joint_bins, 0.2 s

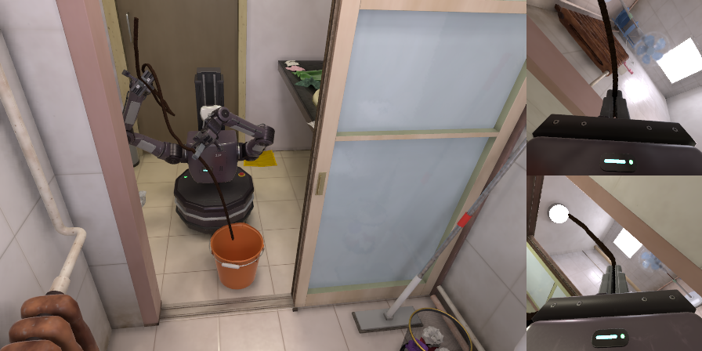R joints 152 51 -67 83 -59 -19 -24, 424 -262 1082, 89 16 43, 43 -64 -64, 4. L joints 135 14 -78 72 -64 -20 87, 610 -61 834, 93 -33 -16, 34 63 70, 4. Torso joints 31. Camera 1818 22 1556, -82 13 -56, 13 99 4

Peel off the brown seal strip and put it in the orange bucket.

128 128 128 128 128 128 128 1 127 143 138 145 106 130 158 0 128
